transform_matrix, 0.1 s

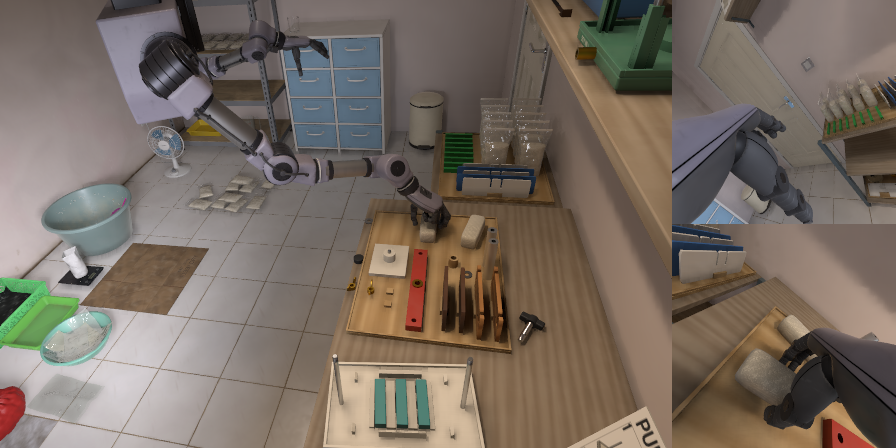R 639 -315 42, 0 0 -100, 87 -49 0, 59, tips 15 10 124, 24 84 126, 5 84 125, -11 40 66, -27 38 60. L 499 380 347, 43 0 -90, -90 0 -43, 96, tips 15 12 123, 26 -105 124, 5 -106 125, -16 -106 122, -40 -102 103. Base. Camera 123 -1271 872, 19 77 -61, 95 -30 -8
right matrix: 0.495 0.869 -0.003 0.639 0.869 -0.495 -0.001 -0.315 -0.002 -0.002 -1.000 0.042; gripper: 0.059; thumb: 0.015 0.010 0.124; index: 0.024 0.084 0.126; middle: 0.005 0.084 0.125; ring: -0.011 0.040 0.066; little: -0.027 0.038 0.060
left matrix: -0.002 -0.905 0.426 0.499 -1.000 0.003 0.002 0.380 -0.003 -0.426 -0.905 0.347; gripper: 0.096; thumb: 0.015 0.012 0.123; index: 0.026 -0.105 0.124; middle: 0.005 -0.106 0.125; ring: -0.016 -0.106 0.122; little: -0.040 -0.102 0.103
base: 0.000 0.000 0.000

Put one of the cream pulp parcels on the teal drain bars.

right matrix: 0.495 0.869 0.000 0.639 0.869 -0.495 -0.001 -0.316 -0.001 0.001 -1.000 0.042; index: 0.024 0.083 0.126; middle: 0.005 0.083 0.125; ring: -0.012 0.040 0.066; little: -0.027 0.038 0.059
left matrix: -0.002 -0.905 0.426 0.499 -1.000 0.003 0.001 0.380 -0.002 -0.426 -0.905 0.347
